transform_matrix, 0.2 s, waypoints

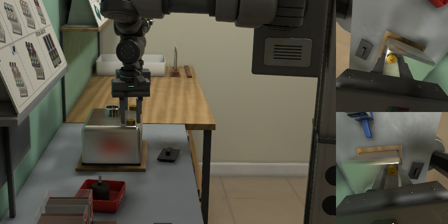R 521 -92 909, 0 0 -100, -93 -36 0, 36. L 485 75 911, 0 0 -100, 93 36 0, 35. Base. Camera 101 1509 1333, 18 -95 -26, -98 -19 2
right matrix: 0.355 -0.935 0.001 0.521 -0.935 -0.355 0.002 -0.092 -0.001 -0.001 -1.000 0.909; gripper: 0.036
left matrix: -0.355 0.935 0.001 0.485 0.935 0.355 -0.002 0.075 -0.002 0.000 -1.000 0.911; gripper: 0.035
base: 0.000 0.000 0.000

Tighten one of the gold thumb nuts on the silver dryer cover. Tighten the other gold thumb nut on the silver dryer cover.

right matrix: 0.571 -0.821 0.000 0.521 -0.821 -0.571 0.002 -0.092 -0.001 -0.001 -1.000 0.909; gripper: 0.016
left matrix: -0.571 0.821 0.001 0.485 0.821 0.571 -0.002 0.074 -0.002 0.000 -1.000 0.911; gripper: 0.015
